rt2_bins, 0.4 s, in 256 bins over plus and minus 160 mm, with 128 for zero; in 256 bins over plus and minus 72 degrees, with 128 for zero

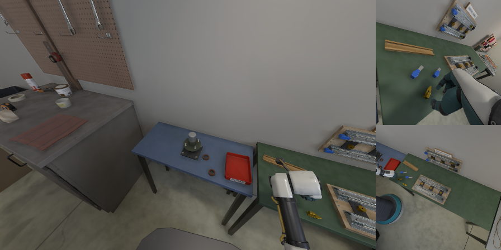R 407 -408 89, -1 0 -100, 47 -88 0, 16, tips 15 25 124, 15 68 125, 6 44 74, -10 40 66, -21 39 60. Base. Camera 74 13 698, 75 16 -64, 20 -98 0

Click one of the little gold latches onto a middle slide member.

0 130 121 116 128 127 126 213 128 128 128 128 128 128 128 128 128 128 128 128 128 128 128 128 128 128
